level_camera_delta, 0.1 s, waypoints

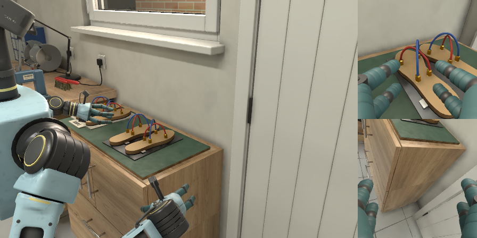R -34 528 693, -4 48 88, 89 -38 25, 112, tips 19 -66 131, 19 66 131, -19 66 131, -19 -66 131. L -304 474 1234, 94 27 20, 21 0 -98, 45, tips 18 31 131, 19 -30 131, -19 -31 131, -19 30 131. Base. Camera 599, 0 37 93, 100 1 0

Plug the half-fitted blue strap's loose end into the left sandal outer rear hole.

R501500500r500500500 L479477494495499522501t500500500i500500500m500500500r500500500 B500500500
